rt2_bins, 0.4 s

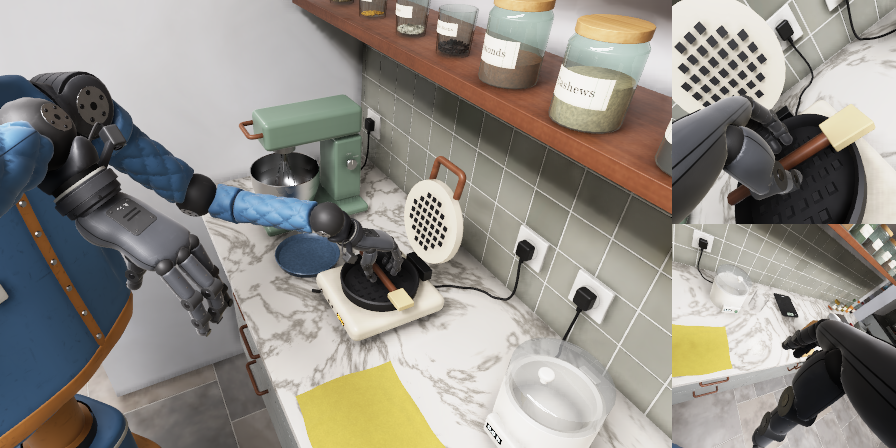R 365 25 1359, 0 0 -100, 100 0 0, 96, tips 17 -13 122, 29 106 123, 6 107 125, -18 107 121. L 504 525 1007, 12 7 -99, -70 -70 -14, 33, tips 17 -22 123, 26 -72 124, 6 -70 125, -15 -71 121. Camera 680 -292 1760, -27 76 -59, 94 34 0

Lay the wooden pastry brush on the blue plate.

0 128 128 128 128 128 128 0 128 128 128 128 128 128 128 128 128 128 128 128 129 129 118 128 128 128 203 128 124 128 128 132 128 128 133 128 128 133 128
